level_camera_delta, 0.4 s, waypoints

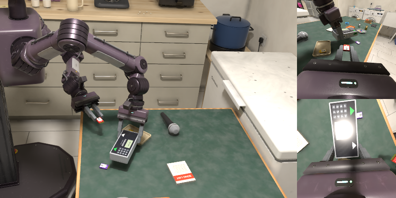R -10 830 1029, -10 93 -36, -96 0 27, 70. L -146 804 1118, 62 22 -75, -77 0 -64, 21. Camera 897, 4 53 85, 100 -8 0

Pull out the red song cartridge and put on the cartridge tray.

R520520465500466500490 L580520510509497508479
